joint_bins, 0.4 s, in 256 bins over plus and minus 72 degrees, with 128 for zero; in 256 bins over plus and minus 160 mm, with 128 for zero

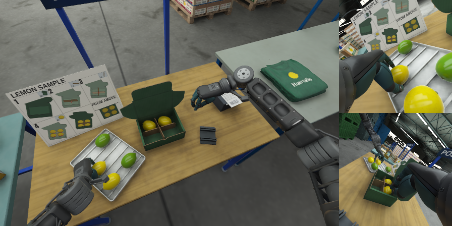R joints 34 52 -29 81 116 -74 -74, 551 -283 177, 8 41 -91, 18 89 42, 0, tips 14 40 123, 24 48 125, 6 49 125, -10 41 61. L joints 33 55 -65 119 10 -70 86, 489 214 40, 11 -7 -99, -96 -27 -9, 36, tips 15 -10 124, 15 -80 125, 6 -43 71, -10 -40 63. Torso joints 377. Camera 225 -26 728, 51 -20 -83, -37 -93 0

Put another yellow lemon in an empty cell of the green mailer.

128 128 128 128 128 128 128 0 128 128 128 128 128 128 128 128 128 128 128 128 129 129 129 130 130 127 127 54 128 125 128 128 131 127 128 128 125 128 128 126 128
